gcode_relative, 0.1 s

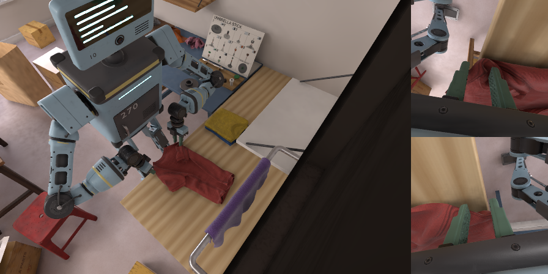R 218 -130 812, 7 24 -97, -100 -1 -8, 30. L 209 86 813, 8 -25 -97, 100 5 7, 30. Base. Camera 813 -345 1854, -39 43 -81, 77 63 -4

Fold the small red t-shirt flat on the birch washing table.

T1 G91 G1 X-2.1 Y-0.6 Z4.3 A-0.1 B1.0 C0.2 S34.2
T2 G91 G1 X-2.3 Y0.2 Z4.5 A0.1 B0.9 C-0.2 S34.3
